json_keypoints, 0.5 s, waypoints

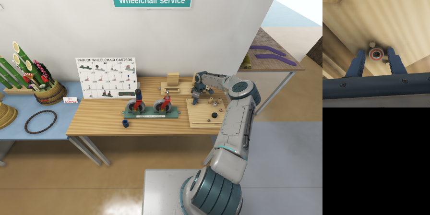R 697 -106 14, 0 0 -100, -87 50 0, 42. Base. Head 0 51. Camera 0 150 800, 63 0 -78, 0 -100 0
{"arm": {"points": [697.3, -106.1, 134.2, 723.9, -121.9, 14.2, 670.1, -91.0, 14.2]}, "base": [0.0, 0.0, 0.000], "head": [0.000, 0.890]}

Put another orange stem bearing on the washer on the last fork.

{"arm": {"points": [697.6, -106.1, 150.1, 713.3, -115.6, 30.1, 681.4, -97.3, 30.1]}, "base": [-0.1, 0.0, 0.000]}
